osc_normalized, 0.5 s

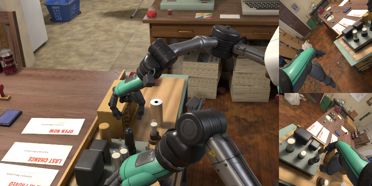R 621 -38 187, 0 0 -100, 100 2 0, 44, tips 15 17 124, 23 77 125, 6 76 125, -10 40 66, -22 39 60. L 491 312 246, 0 0 -100, -100 0 0, 96, tips 15 12 123, 21 -106 124, 4 -106 125, -13 -107 122, -28 -104 102. Base. Camera 364 740 749, 23 -83 -51, -97 -23 -6

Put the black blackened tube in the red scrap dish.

[0.008, 0.050, -0.070, 0.000, 0.000, 0.000, 0.08, 0.000, 0.000, 0.000, 0.000, 0.000, 0.000, 0.000, 0.000, 0.000, 0.000, 0.000, 0.000, 0.000, 0.000, 0.000, 0.000, 0.000, 0.000, 0.000, 0.000, 0.000, -1.00, 0.000, 0.000, 0.000, 0.000, 0.000, 0.000, 0.000, 0.000, 0.000, 0.000, 0.000, 0.000, 0.000, 0.000, 0.000, 0.000, 0.000, 0.000]
